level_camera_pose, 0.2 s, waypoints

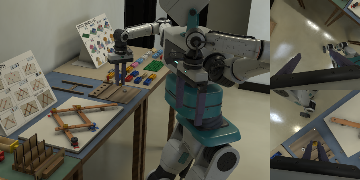R -50 842 2088, 1 100 1, -91 1 -41, 22. L 202 621 1288, 0 100 0, -35 0 94, 128. Base. Camera 942, 1 39 92, 100 -4 0
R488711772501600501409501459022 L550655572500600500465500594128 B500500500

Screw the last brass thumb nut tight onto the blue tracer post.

R478711746500600500452500412000
